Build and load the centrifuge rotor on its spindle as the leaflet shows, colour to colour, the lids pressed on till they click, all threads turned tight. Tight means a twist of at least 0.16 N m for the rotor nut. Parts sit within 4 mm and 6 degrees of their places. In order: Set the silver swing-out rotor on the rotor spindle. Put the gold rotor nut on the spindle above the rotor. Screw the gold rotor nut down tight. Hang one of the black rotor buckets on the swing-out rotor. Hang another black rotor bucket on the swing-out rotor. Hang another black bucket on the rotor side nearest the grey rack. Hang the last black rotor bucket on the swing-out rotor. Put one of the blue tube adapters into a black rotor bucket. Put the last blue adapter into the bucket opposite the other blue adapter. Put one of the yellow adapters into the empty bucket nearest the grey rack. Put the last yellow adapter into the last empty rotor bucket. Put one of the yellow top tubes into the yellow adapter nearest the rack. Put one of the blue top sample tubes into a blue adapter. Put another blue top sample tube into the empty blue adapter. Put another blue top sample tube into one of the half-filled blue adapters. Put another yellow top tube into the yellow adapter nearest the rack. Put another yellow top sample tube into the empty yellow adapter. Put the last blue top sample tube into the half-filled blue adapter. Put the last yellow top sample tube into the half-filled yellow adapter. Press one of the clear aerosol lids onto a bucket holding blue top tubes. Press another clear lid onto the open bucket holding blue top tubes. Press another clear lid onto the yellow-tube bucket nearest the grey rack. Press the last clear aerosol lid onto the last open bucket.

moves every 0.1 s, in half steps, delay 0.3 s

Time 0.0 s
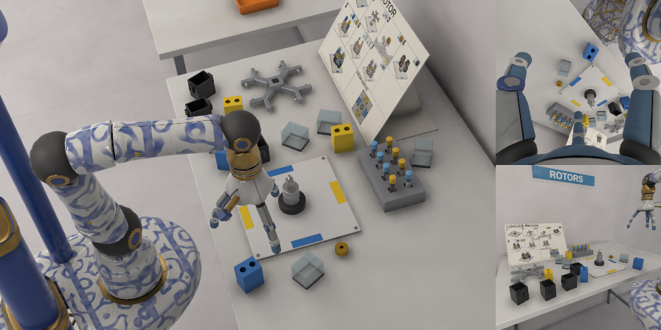C547 R464801488500600500451500587142t500418647i571541647m429541647e384738480

hold
R500494500
R500480500e500482500
R500464500e500464500
R500454500e500454500
R500452500e500456500
R500454500e500458500
R500468500e500458500
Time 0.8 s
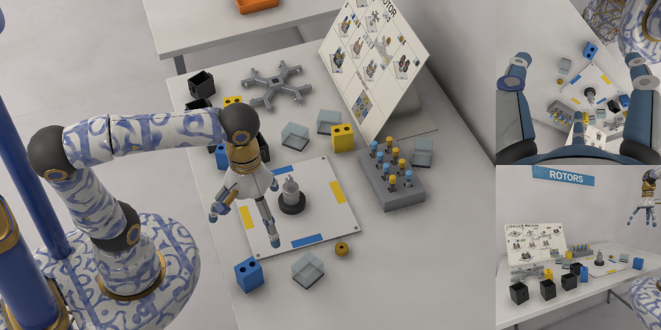C547 R464794488500600500451500587142t500418647i571541647m429541647e384732480

R500486500
hold
hold
hold
hold
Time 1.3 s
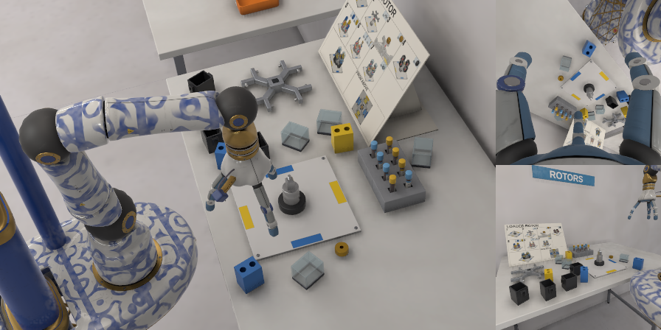C547 R464787488500600500451500587142t500418647i571541647m429541647e384724480

hold
B502506495
B504517487
B507529479
B510539472
B513547465
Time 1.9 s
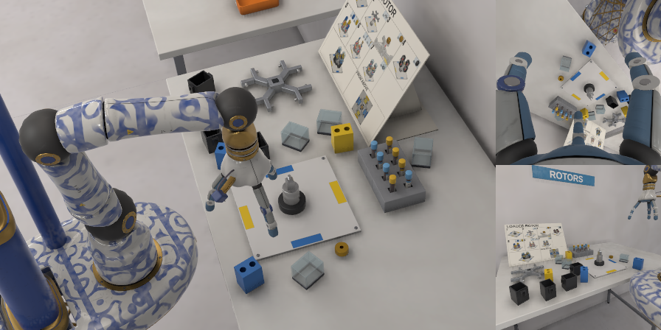C547 R464787489500600501452499588142t500418647i571541647m429541647e382724483

B515552461
B516554459
B515553460
B514550463
B512543468
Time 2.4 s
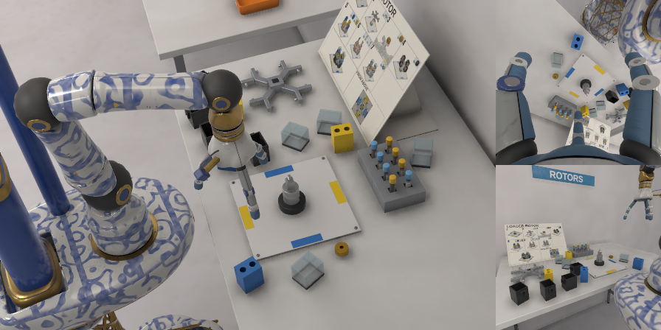C547 R457787502500600500462500593142t500418647i571541647m429541647e377724501

B509534475
B505523484
B502511492
hold
hold
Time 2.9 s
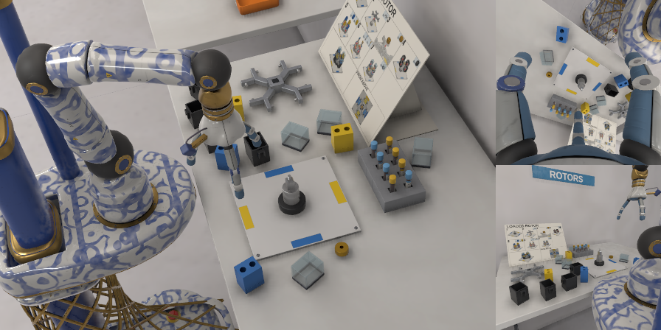C547 R453787516500600500474500596142t500418647i571541647m429541647e372724525

hold
hold
hold
hold
hold
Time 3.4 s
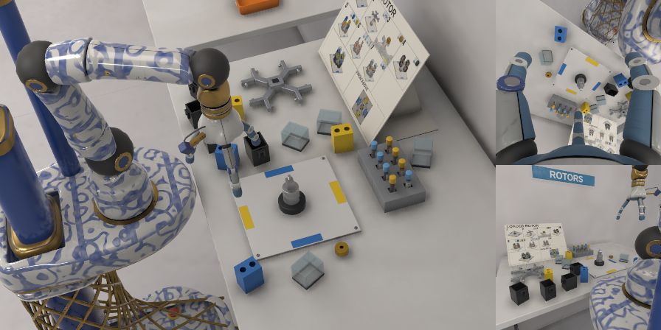C547 R452787516500600500474500597142t500418647i571541647m429541647e372724528

R501496513t500502500i498499500m502499500
R505494528t500508500i493496500m507496500
R510508557t500512500i490494500m510494500
R515526580t500511500i491495500m509495500
R517540597t500508500i491495500m509495500
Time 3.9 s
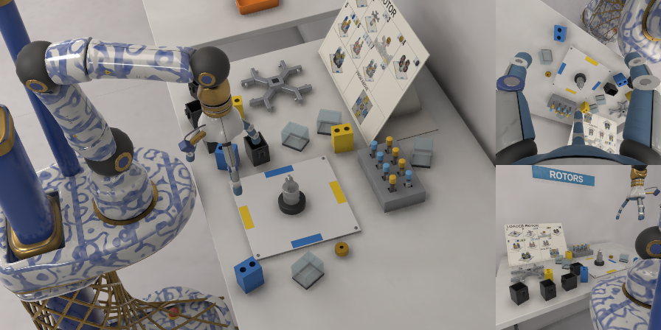C547 R453786519500600500474500597141t500421647i568539647m432539647e372724529

R517546605t500506500i491495500m509495500
R517548611t500505500i491495500m509495500
R518548612t500505500i491495500m509495500
R518548612t500507500i491495500m509495500
R520548611t500508500i491494500m509494500
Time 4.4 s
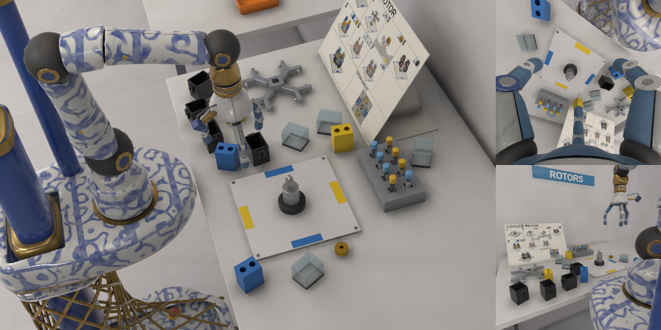C547 R456795541499600500474500597112t500435647i555532647m445532647e375723533

R520548611t500508500i491494500m510494500
R518550612t500508500i490494500m510494500
R518550612t500508500i490494500m510494500
R518548612503498497500t500508500i495497500m505497500
R518548612t500509500i495497500m505497500
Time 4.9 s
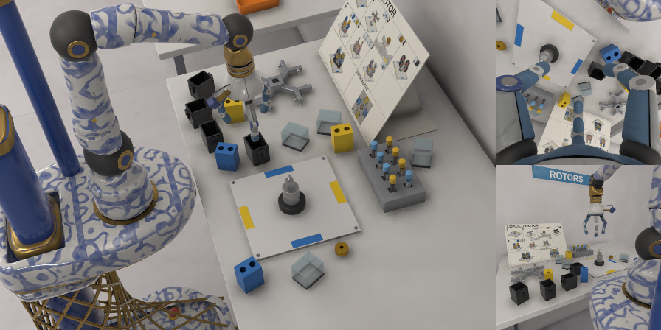C547 R461810573499600499475501597081t500446647i540523647m460523647e388721550

R518548612t500512500
R520548611t500504499i492496498m508496498e537528586
R520548611t500514496i479488493m521488493
R518548612t500503500i499500500m500500499
R518550612i505503501m495503501
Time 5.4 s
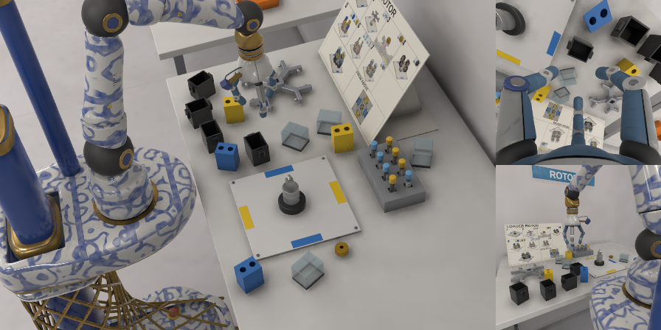C547 R466823603499600499474501597059t500460647i532518647m468518647e400726571

R518550612
R521550612
R520550611
R518550609e528568573
R517554599e525572567
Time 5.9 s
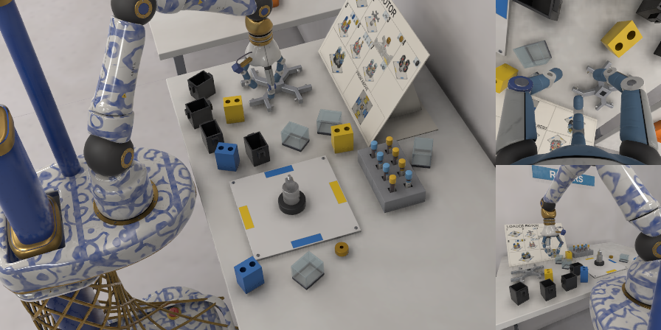C547 R471836632500600499474501597055t500464647i531518646m469518646e409739593

R515558585e525570556
R510552557
R506540530
R504520510
R501506501
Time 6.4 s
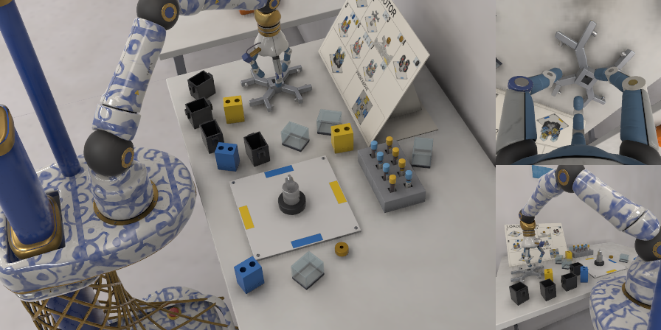C547 R474851656499600499474501597056t500463647i531518646m469518646e416756609

R500500500
hold
hold
hold
R500512497
R500526497
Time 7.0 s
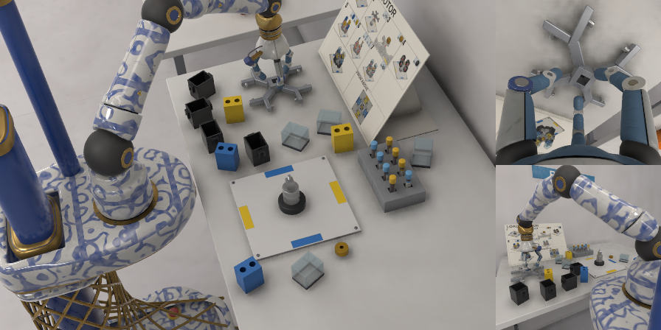C547 R475853657500600500474500597056t500463647i531518646m469518646e417758610

R501530499
R501524499
R499514499501500501500
hold
hold
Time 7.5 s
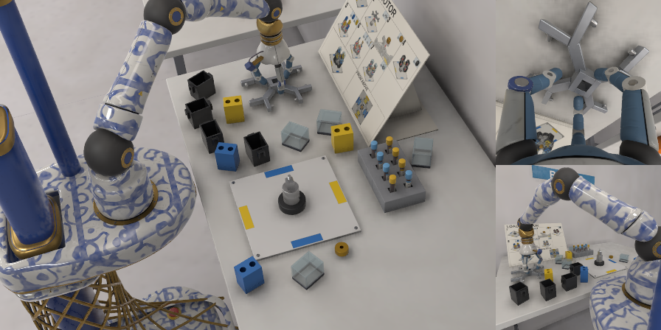C547 R475858657500600500474500597056t500463647i531518646m469518646e418760610

hold
Rt500503500i498499501m502499501
Rt500509500i494496501m507496501
Rt500513500i490494500m510494500
Rt500513500i489494500m511494500
Rt500513500i497499500m503499500
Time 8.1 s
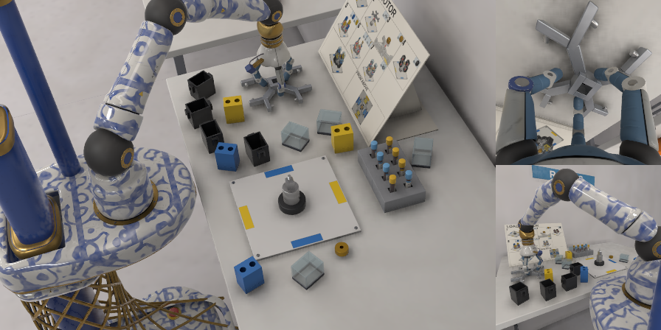C547 R475860657499600501474499597054t500465647i531518647m470518647e418760610

R501500499t500502499i494498498m506497498
Rt500506495i484492492m516492492
Rt500513491i473485485m527485485
Rt500519488i467483479m533483479
Ri467485481m533485481
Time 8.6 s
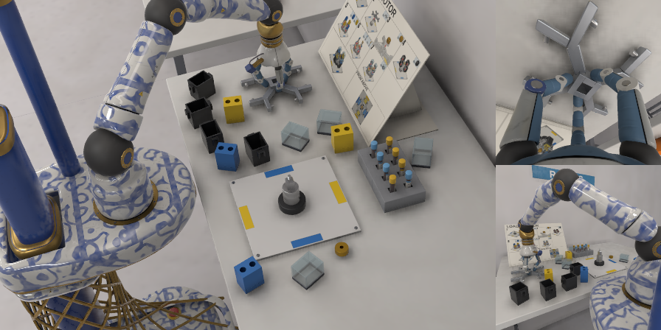C547 R475860657499600501474499597035t500481645i526513647m475513647e418760610

Rt500516491
hold
hold
Rm532486481
hold
R500496500
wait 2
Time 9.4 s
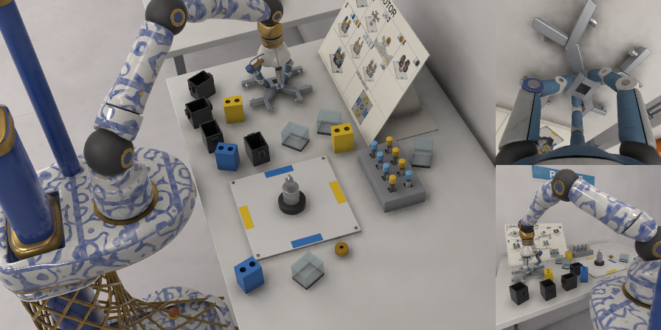C547 R475860657499600501474499597031t500483643i525511646m476510646e418760610

R499470499
R499446499
R500434494i467487481m533487481
R502434484
R503440459
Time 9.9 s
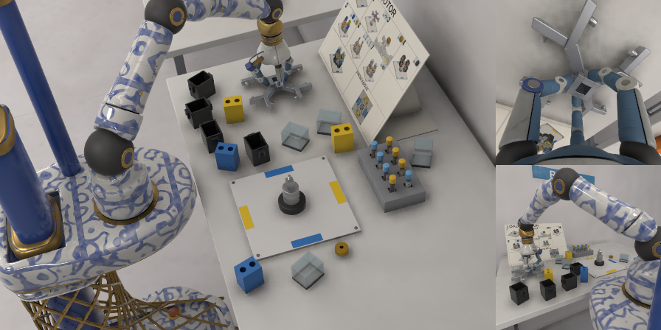C547 R475856657500600501474499597031t500483643i525511646m476510646e418760610

R503450434e484454466
R505460418
R505468412
R505472410
R507474408
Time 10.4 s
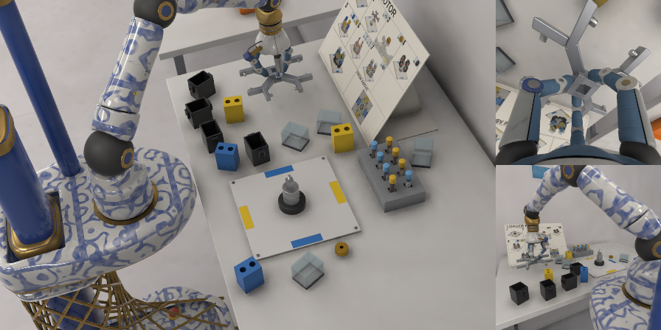C547 R475841644500600501474499596031t500483643i525511646m476510646e414747600

R505476410
R505480410
R505480410
R507480408e490476463
R505480407t500515492i466487481m534488481
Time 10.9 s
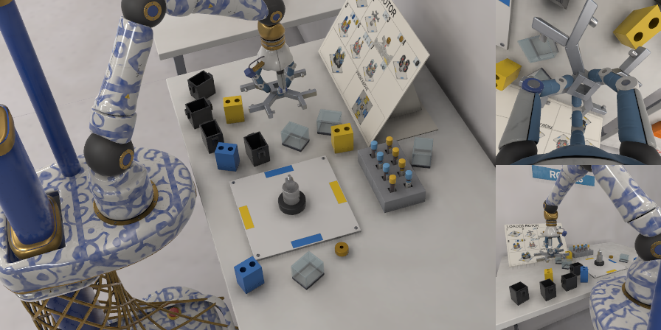C547 R477835620500600501474499597031t500483643i525511646m476510646e411736587

R505482410
R505482410
R505480410
R505480410
R507482408499502501500
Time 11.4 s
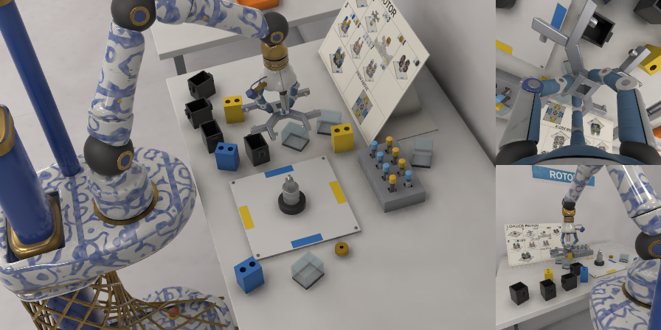C547 R479831598500600501474499596031t500483643i525511646m476511646e410731578

R507482408
R504482408
R504480408
R505482410t500514493i465488481
R507492411
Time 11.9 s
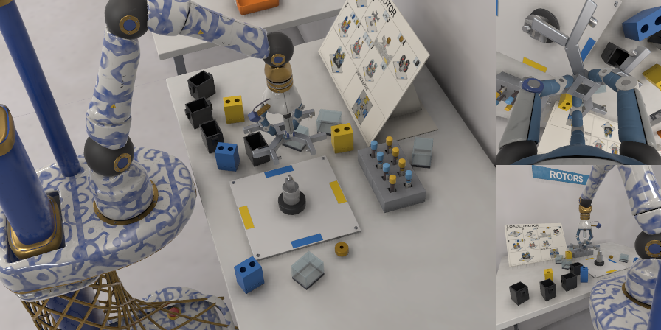C547 R480826571499600501475499597031t500484643i525511646m476511646e408727566

R505502415e512502489
R503514439
R502520465
R500514486
hold
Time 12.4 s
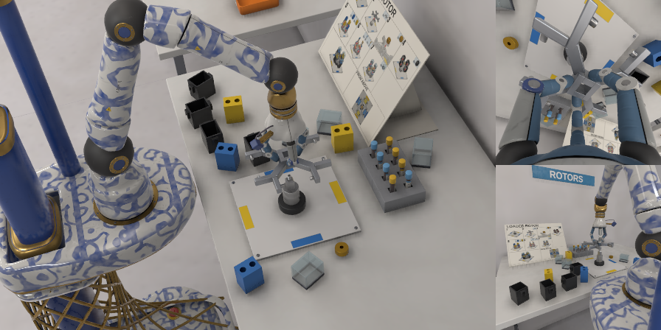C547 R482826550499600501475498597031t500484643i525512646m476511646e410727561

hold
R500496500t500513493i465488480m535488480
hold
hold
hold
hold
